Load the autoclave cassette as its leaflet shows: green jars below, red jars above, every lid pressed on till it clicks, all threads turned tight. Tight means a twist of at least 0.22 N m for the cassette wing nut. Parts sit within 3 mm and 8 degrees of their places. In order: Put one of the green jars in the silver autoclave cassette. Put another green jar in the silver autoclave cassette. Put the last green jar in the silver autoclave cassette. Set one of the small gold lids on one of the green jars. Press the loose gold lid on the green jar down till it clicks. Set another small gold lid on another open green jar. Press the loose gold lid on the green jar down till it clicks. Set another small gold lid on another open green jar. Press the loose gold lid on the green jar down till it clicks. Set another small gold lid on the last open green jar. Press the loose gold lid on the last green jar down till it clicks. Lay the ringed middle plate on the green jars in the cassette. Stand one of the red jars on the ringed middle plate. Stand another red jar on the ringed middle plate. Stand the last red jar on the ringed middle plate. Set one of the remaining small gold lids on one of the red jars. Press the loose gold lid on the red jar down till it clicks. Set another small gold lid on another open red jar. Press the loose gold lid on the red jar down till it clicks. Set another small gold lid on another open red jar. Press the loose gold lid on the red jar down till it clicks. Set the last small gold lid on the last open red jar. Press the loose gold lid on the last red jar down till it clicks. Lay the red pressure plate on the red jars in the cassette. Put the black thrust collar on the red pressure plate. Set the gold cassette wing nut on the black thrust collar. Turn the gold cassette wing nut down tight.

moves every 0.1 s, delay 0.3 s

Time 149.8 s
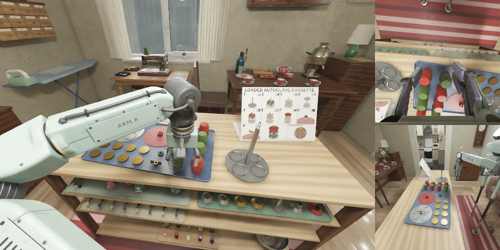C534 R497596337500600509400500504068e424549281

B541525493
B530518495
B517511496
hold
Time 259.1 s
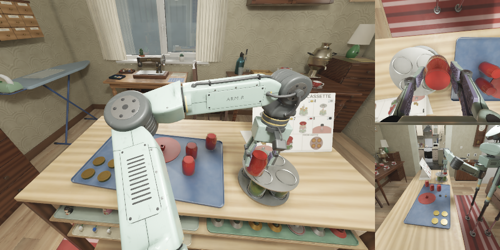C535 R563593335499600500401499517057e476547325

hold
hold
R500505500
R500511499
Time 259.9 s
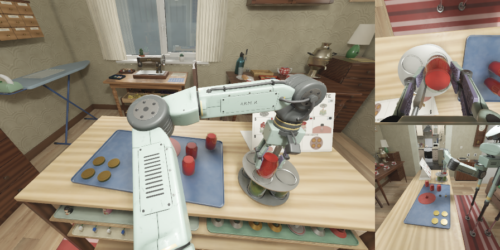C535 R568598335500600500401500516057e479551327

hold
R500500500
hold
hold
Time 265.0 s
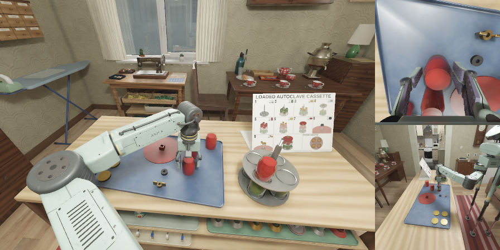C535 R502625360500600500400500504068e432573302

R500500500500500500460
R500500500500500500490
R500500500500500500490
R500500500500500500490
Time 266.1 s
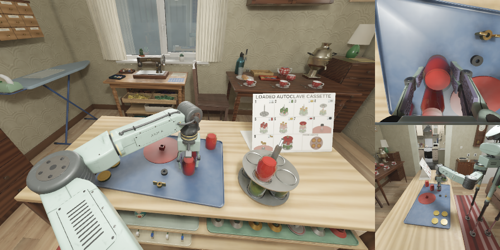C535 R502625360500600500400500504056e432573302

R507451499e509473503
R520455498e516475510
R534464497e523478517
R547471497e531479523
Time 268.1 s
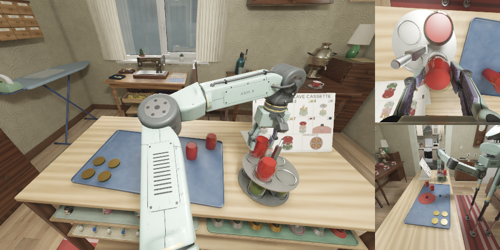C535 R569594356500600500400500504056e484550328

R500512500
R500513500
R500510500
R500507500
R500504500
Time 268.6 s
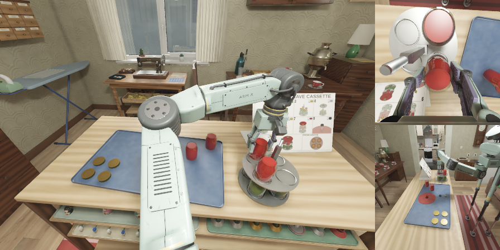C535 R569599356500600500400500504056e484552329

hold
hold
R500501500500500500512
hold
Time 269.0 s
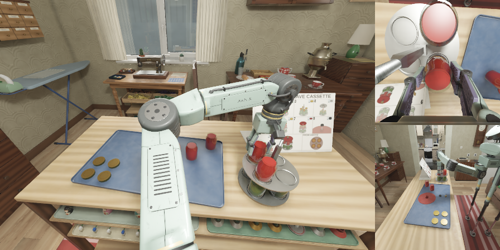C535 R569601356500600500400500504056e483553329

hold
hold
hold
hold
hold
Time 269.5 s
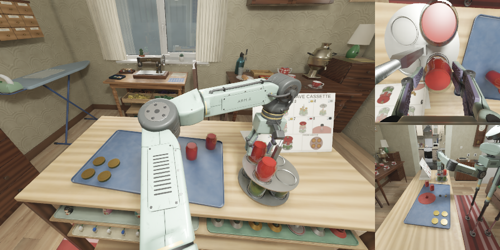C535 R569601356500600500400500504069e483553330

hold
R500485500e501490496
R500469500
R499456501
R497452504
R489463512e502484493
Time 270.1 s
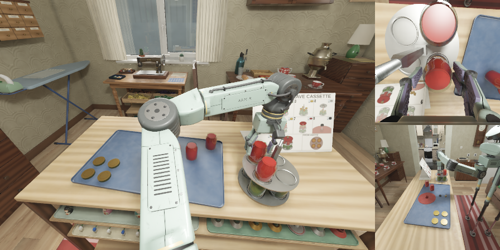C535 R569597356500600500400500504069e484550328

R481479521
R471496533
R465509541
R463521543e484514502
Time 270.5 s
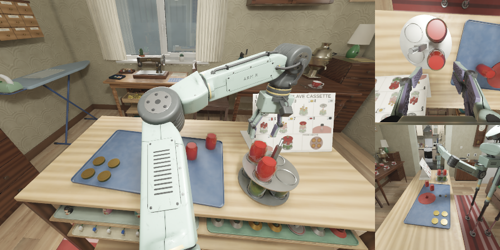C535 R566580359500600500400500504069e485544326

R462529542e484516503
R464534541e486519504
R467538539e489521505
R468540537e491522505
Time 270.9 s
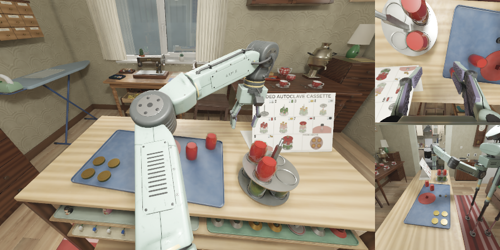C535 R551585376500600500400500504069e479550327

R472537533e494520504
R478529526
R487519516
R494510508
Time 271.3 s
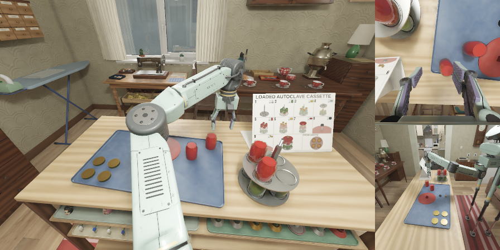C535 R536601393500600499400500504069e475559329

hold
hold
hold
R500511500
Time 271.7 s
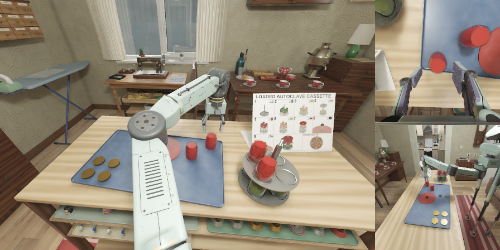C535 R531608399500600500400500504069e475562330

R500523500
R500529500
R500528500e496510501
R500523500
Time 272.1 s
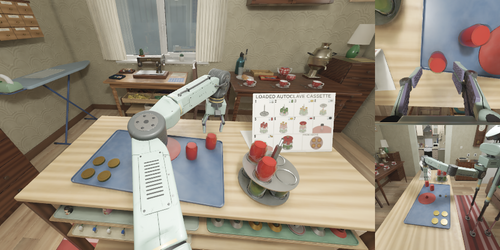C535 R531611399500600500400500504068e474564330

R500519500
R500514500
R500508500
R500503500
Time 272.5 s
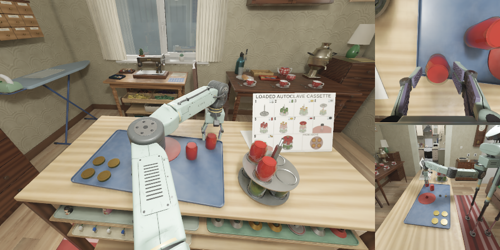C535 R531622399500600500400500504069e473569330

hold
R500500500500500500460
R500500500500500500460
R500500500500500500460
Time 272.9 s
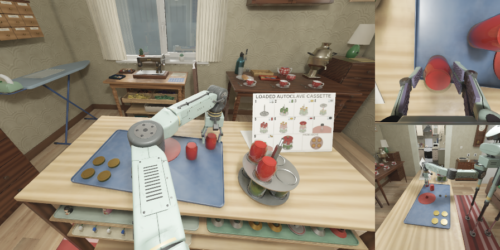C535 R531625399500600500400500504069e472570331

R500500500500500500460
R500500500500500500460
R500500500500500500490
R500500500500500500490
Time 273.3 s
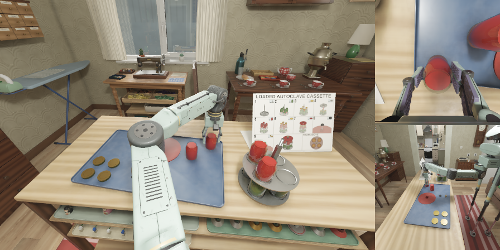C535 R531625399500600500400500504057e472570331

R500500500500500500490
hold
hold
hold
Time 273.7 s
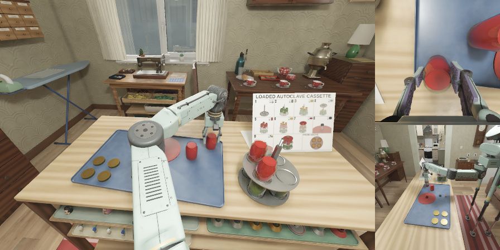C535 R531625399500600500400500504057e472570331

hold
R500486500
R500472500
R502458500e507478498
R505452498e510475498
R513454496e515478499
R525461492e521481501
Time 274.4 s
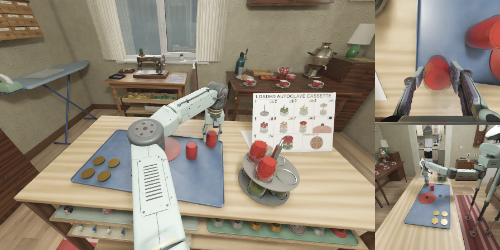C535 R531618399500600500400500504057e474565330

R538468488e526483501
R546474484e531486503
R551479481e533490503
R553483480e534491501
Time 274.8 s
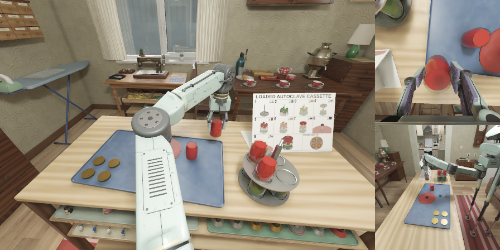C535 R539600396500600500400500504057e482557330

R553488478e535493501
R553491475e534495500
R551494472e531496499
R547497469e526497498
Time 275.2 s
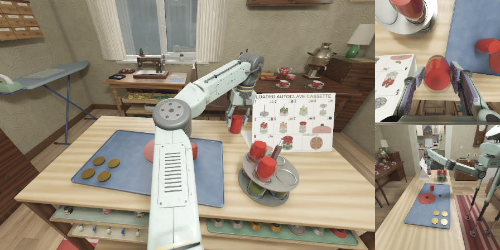C535 R561591388500600500400500504057e497553331

R539501464e516498498
R529504461e506499499
R518506460e496500500
R508508461e489500501
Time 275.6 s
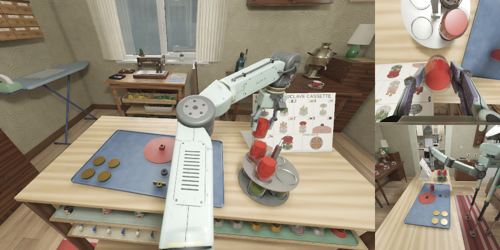C535 R583590376499600500400499504057e508551331

R501508469e487501501
R498506478e491502501
R498503490e494501500
R499500497
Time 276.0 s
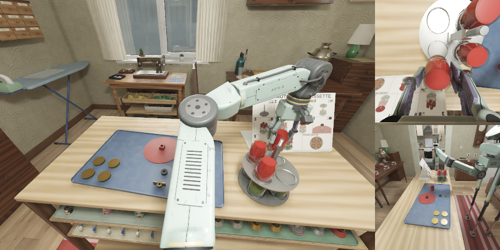C535 R590593359500600501400500504057e505551331

R499499500
hold
hold
hold
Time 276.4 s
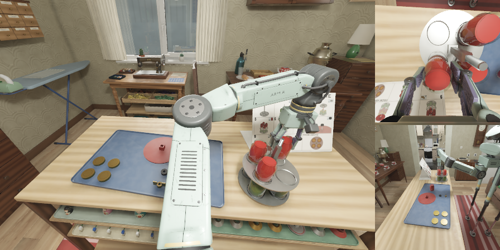C535 R589594355500600500400500504057e504552331

R500505499
R500511499
R500513500
R500510501
R500507500
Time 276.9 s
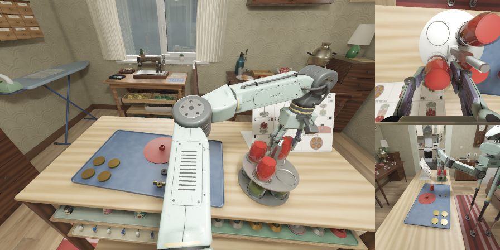C535 R589597354500600500400500504057e504553331

R499504499
R499501500
R500500500
hold
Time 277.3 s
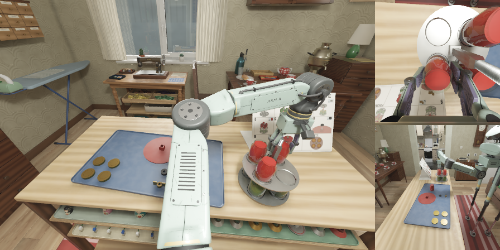C535 R589601354500600500400500504057e503555332

hold
R500500500500500500511
hold
hold
hold
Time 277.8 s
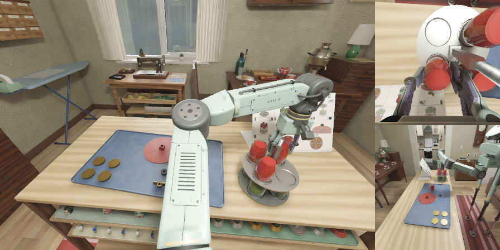C535 R589601354500600500400500504057e503555332

hold
hold
R500486500
R500470500e504484494
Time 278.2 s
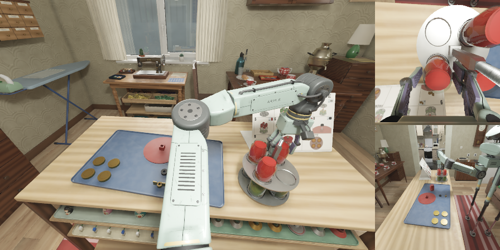C535 R589601354500600500400500504068e503555332

R499458500e504478491
R495455502e504479491
R484463507e494484493
R471477511e481491496
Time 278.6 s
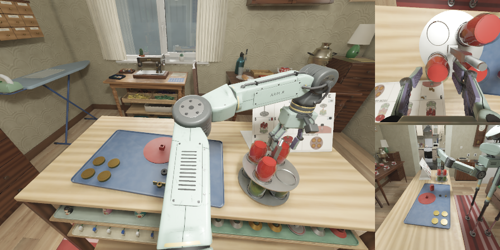C535 R589590355500600500400500504068e504549330

R456491517e466498498
R448500520e458503498
R443508521e453507497
R442514519e453510496
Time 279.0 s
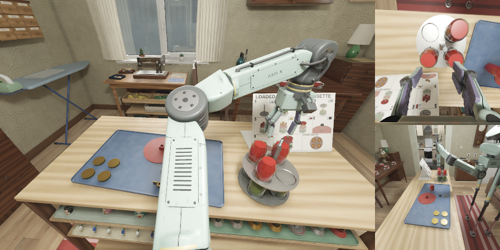C535 R577578359500600500400500504068e497545328

R441520517e452514494
R443523515e455515491
R442526515e456517489
R445526514e460517488
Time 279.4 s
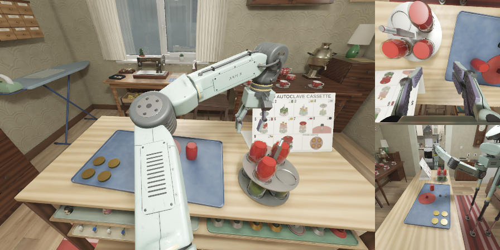C535 R553584367500600500400500504068e476549326

R444527516e462519487
R445528517e467518487
R450527517e472517487
R455525515e477514488
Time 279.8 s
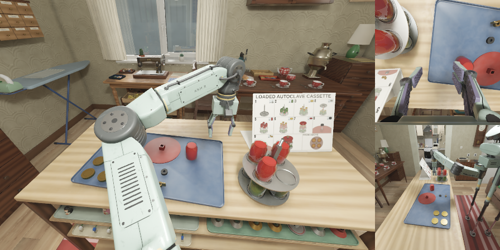C535 R527596374500600500400500504068e458557321

R466519511
R477514508
R489507504
hold
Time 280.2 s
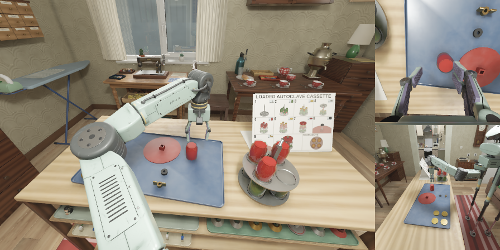C535 R508606380500600500400500504068e447564316

hold
hold
R501511500
R501523501
R500529501
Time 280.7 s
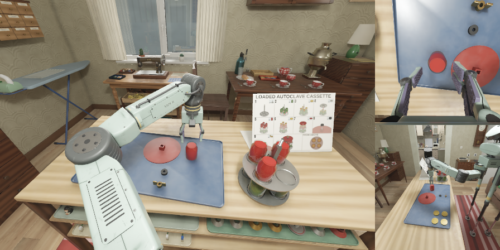C535 R505608381500600500400500504068e446565315

R500527500e496512499
R500524499e497508499
R500518500
R500512500
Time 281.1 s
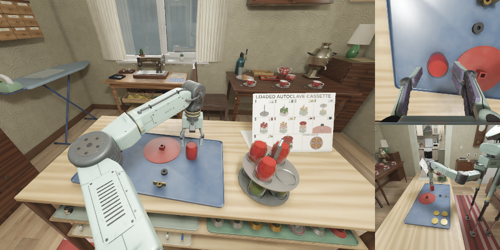C535 R505618381500600500400500504068e445570315

R500508500
R500504500
hold
hold
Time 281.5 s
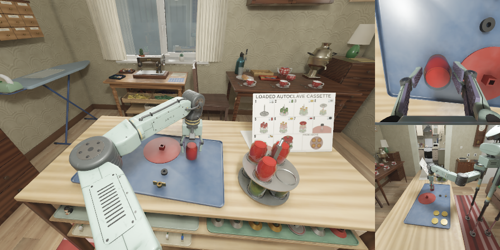C535 R505625381500600500400500504068e444573315

R500499500500500500460
R500499500500500500460
R500500500500500500460
R500500500500500500460
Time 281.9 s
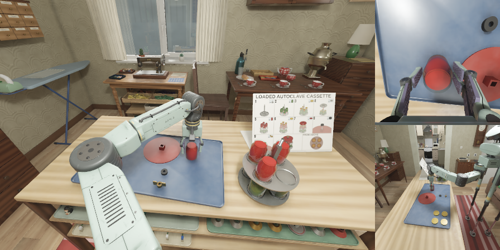C535 R505625381500600500400500504068e444573315

R500500500500500500460
R500500500500500500490
R500500500500500500490
R500500500500500500490
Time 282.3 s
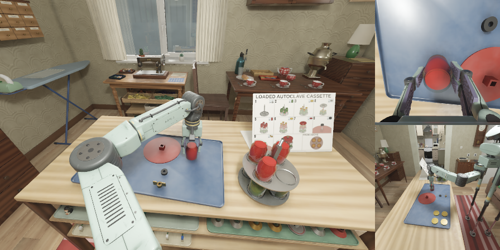C535 R505625381500600500400500504057e444573315

hold
hold
R500486500
R500469500
R502452499e506475500
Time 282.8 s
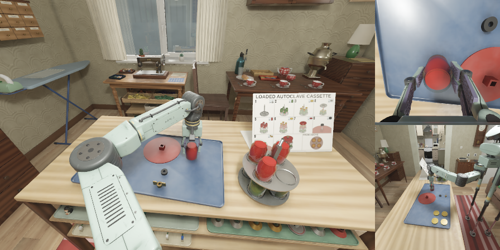C535 R505625381500600500400500504056e444573315

R504443497e508471500
R509443492e510471500
R516446487e511471499
R525455479e512475500
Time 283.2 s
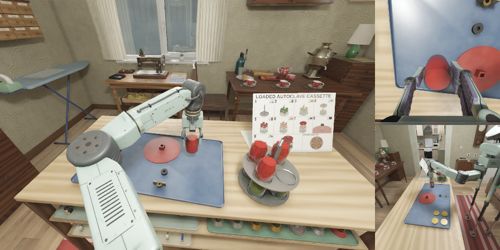C535 R506608381500600500400500504056e446565315

R532461473e513478501
R539468468e515480502
R543473464e517481503
R546478462e519482504
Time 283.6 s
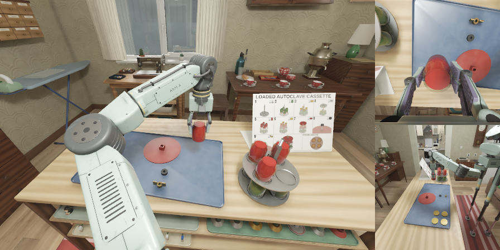C535 R516587372500600501400500504056e451553315

R547481460e521482504
R547483461e524483505
R548484461e528483505
R549485462e531483505
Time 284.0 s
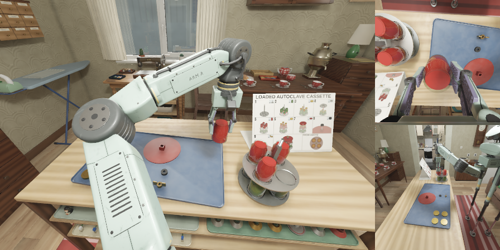C535 R536577356500600501400499504056e460545316

R551486462e536485507
R552489466e543497514
R553494471
R552502478
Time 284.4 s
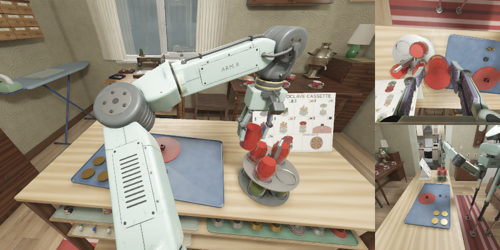C535 R557571339499600500400499504056e474538319

R548510484
R539521493
R531532501e522511508
R519540509e510516509
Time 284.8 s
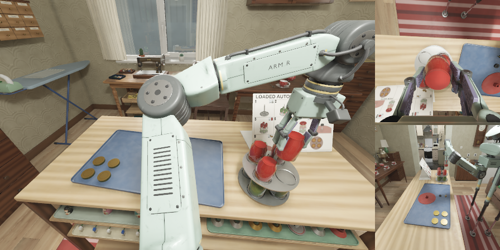C535 R579571329499600500400499504056e493537324

R510544513e503519510
R503536513e498517508
R500525510e497511505
R499511505
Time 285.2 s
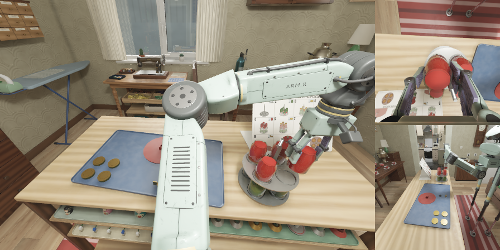C535 R588587331499600500400499504056e500544327

R499503502
hold
hold
R500505500
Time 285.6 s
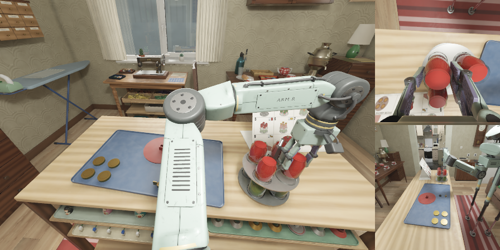C535 R589594334500600500400500504056e499547329

R500511500
R499512500
R499509500
R500507500
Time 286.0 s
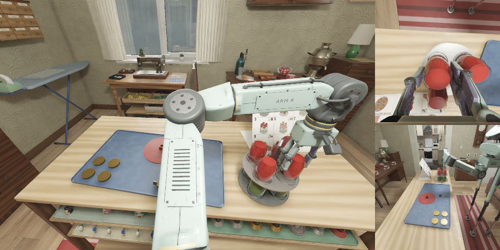C535 R588597334500600500400500504056e499548329

R500504500
R500502500
hold
hold
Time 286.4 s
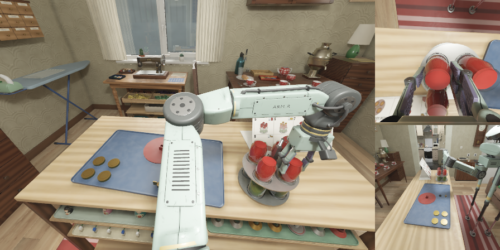C535 R588600334500600500400500504056e499550330

R500500500500500500512
hold
hold
hold
hold
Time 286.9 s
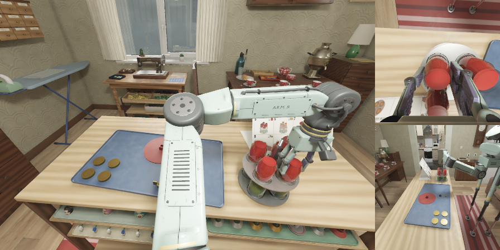C535 R588601334500600500400500504060e499550330

hold
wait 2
R500486500
R500472500
R498464500e501483493
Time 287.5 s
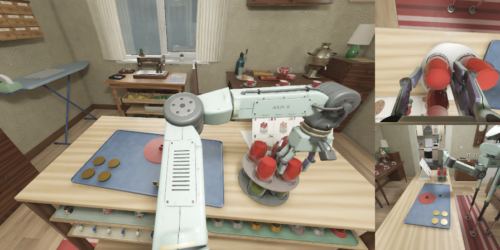C535 R588601334500600500400500504069e499550330

R493465499e496483492
R473474497e477489493
R452485497500500500494e455495492
R440492496e443500490
